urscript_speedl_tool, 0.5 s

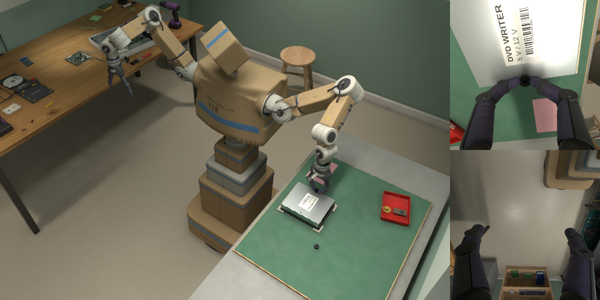R -525 1119 1557, 0 100 0, 80 0 -60, 126, tips 0 -74 146, 0 74 147. L 367 1309 1076, 0 100 1, -72 -1 69, 13, tips 0 15 146, 0 -15 146. Base. Camera 1386, -1 70 71, 100 2 0

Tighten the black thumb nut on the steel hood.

speedl(in_tool([0.000, 0.001, 0.000, 0.00, 0.00, 0.00]), a=5) # right
rq_move(0) # right
set_thumb([0.000, 0.000, 0.000]) # right
set_index([0.000, 0.000, 0.000]) # right
speedl(in_tool([0.000, 0.000, 0.002, -0.01, 0.00, -1.16]), a=5) # left
rq_move(208) # left
set_thumb([0.000, 0.026, 0.007]) # left
set_index([0.000, -0.034, 0.011]) # left
set_base([0.000, 0.000, 0.000])
